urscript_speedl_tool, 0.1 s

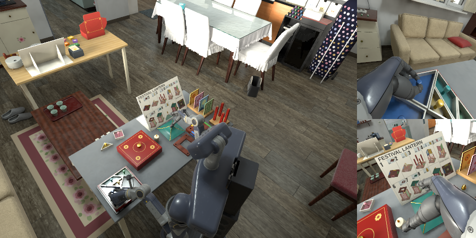R 9 1109 1038, -76 64 -1, -1 1 100, 96, tips 15 -12 123, 21 106 124, 4 106 125, -13 107 122, -28 104 102. L -330 1261 565, -50 67 55, 76 4 64, 2, tips 15 -35 124, 16 -59 125, 6 -45 63, -10 -43 56, -22 -42 51. Base. Camera 1315, 4 73 69, 100 -5 0

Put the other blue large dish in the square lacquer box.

speedl(in_tool([0.000, 0.000, 0.000, 0.00, 0.00, 0.00]), a=5) # right
rq_move(0) # right
set_thumb([0.000, 0.000, 0.000]) # right
set_index([0.000, 0.000, 0.000]) # right
set_middle([0.000, 0.000, 0.000]) # right
set_ring([0.000, 0.000, 0.000]) # right
set_little([0.000, 0.000, 0.000]) # right
speedl(in_tool([-0.005, 0.001, 0.003, 0.00, 0.00, 0.00]), a=5) # left
rq_move(255) # left
set_thumb([0.000, 0.000, 0.000]) # left
set_index([0.000, 0.000, 0.000]) # left
set_middle([0.000, 0.000, 0.000]) # left
set_ring([0.000, 0.000, 0.000]) # left
set_little([0.000, 0.000, 0.000]) # left
set_base([0.000, 0.000, 0.00])
